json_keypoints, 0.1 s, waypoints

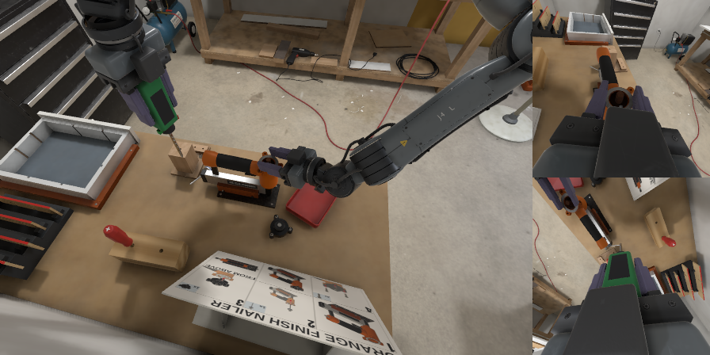R 431 -128 1238, 0 0 -100, 94 -34 0, 46. L 336 52 1007, -32 -88 -34, -94 34 0, 46. Base. Camera 717 141 1544, -51 -13 -85, -22 98 -2
{"right": {"points": [431.7, -128.2, 1357.8, 400.4, -116.6, 1237.9, 462.6, -139.2, 1237.7]}, "left": {"points": [374.6, 157.6, 1047.7, 304.7, 63.1, 1007.1, 366.6, 40.3, 1006.9]}, "base": [0.0, 0.0, 0.000]}

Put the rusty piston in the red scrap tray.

{"right": {"points": [431.6, -127.4, 1358.9, 405.4, -118.3, 1238.8, 458.6, -136.9, 1239.0]}, "left": {"points": [374.2, 157.3, 1048.8, 323.9, 55.9, 1006.8, 348.3, 47.1, 1006.8]}, "base": [0.5, 0.7, 0.000]}
